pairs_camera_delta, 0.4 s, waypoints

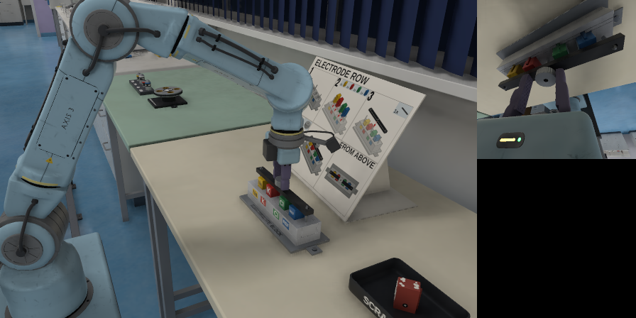R 93 48 812, 0 90 43, 21 42 -88, 40. Base. Camera 484, -1 -90 -43

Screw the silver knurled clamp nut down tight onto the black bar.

position x=+0 y=-17 z=-11 rotation rx=+0.5 ry=+0.6 rz=-1.4 grip=+3 | base forward=+0 left=+0 turn_left=+0.0
